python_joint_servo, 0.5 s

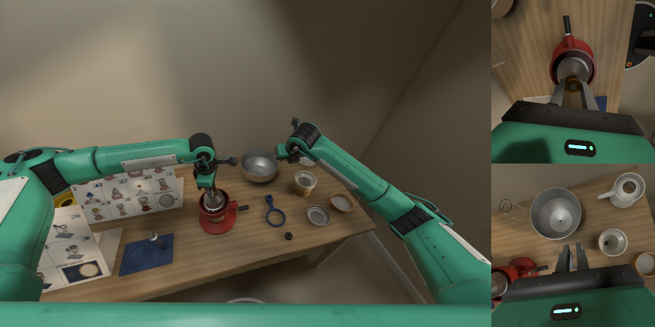R joints 50 32 -51 106 -140 90 43, 657 -156 258, 48 8 -88, 16 -99 0, 13. L joints 77 37 -90 109 -102 85 -21, 526 131 216, 0 0 -100, -100 6 0, 31. Torso joints 750. Base. Camera 137 0 763, 70 0 -72, 1 -100 0
right.servo_j([0.875, 0.566, -0.882, 1.847, -2.448, 1.575, 0.744])
right.gripper.move(0.013)
left.servo_j([1.351, 0.653, -1.577, 1.908, -1.782, 1.492, -0.365])
left.gripper.move(0.031)
torso.move(0.750)
base.move(0.000, 0.000, 0.000)

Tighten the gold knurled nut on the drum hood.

right.servo_j([0.874, 0.566, -0.882, 1.846, -2.448, 1.575, 0.743])
left.servo_j([1.406, 0.652, -1.647, 1.910, -1.762, 1.440, -1.398])
left.gripper.move(0.023)
